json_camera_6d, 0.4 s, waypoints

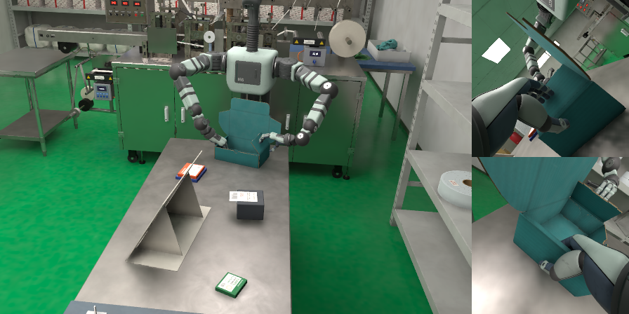R -77 -38 2343, 4 71 70, 96 18 -23, 3, tips 17 33 102, 18 49 104, 4 48 103, -10 48 100. L 157 -58 2224, -59 58 56, 70 71 -1, 54, tips 13 -6 104, 18 -71 106, 3 -73 105, -11 -73 102. Base. Camera 1814, 3 -90 -44
{"right": {"position": [-0.077, -0.038, 2.343], "rotation": [0.288, -0.684, 0.670, 0.957, 0.176, -0.232], "gripper": 0.003, "thumb": [0.017, 0.033, 0.102], "index": [0.018, 0.049, 0.104], "middle": [0.004, 0.048, 0.103], "ring": [-0.010, 0.048, 0.100]}, "left": {"position": [0.157, -0.058, 2.224], "rotation": [0.406, -0.384, 0.829, 0.699, 0.715, -0.011], "gripper": 0.054, "thumb": [0.013, -0.006, 0.104], "index": [0.018, -0.071, 0.106], "middle": [0.003, -0.073, 0.105], "ring": [-0.011, -0.073, 0.102]}, "base": [0.000, 0.000, 0.000]}

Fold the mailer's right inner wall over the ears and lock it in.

{"right": {"position": [-0.080, -0.029, 2.351], "rotation": [0.295, -0.683, 0.668, 0.955, 0.189, -0.229], "gripper": 0.001, "thumb": [0.018, 0.061, 0.086], "index": [0.017, 0.032, 0.096], "middle": [0.004, 0.043, 0.100], "ring": [-0.010, 0.048, 0.100]}, "left": {"position": [0.137, -0.046, 2.237], "rotation": [0.406, -0.386, 0.828, 0.728, 0.684, -0.038], "gripper": 0.056, "thumb": [0.013, -0.006, 0.105], "index": [0.018, -0.074, 0.105], "middle": [0.003, -0.073, 0.105], "ring": [-0.011, -0.073, 0.102]}, "base": [0.000, 0.000, 0.001]}
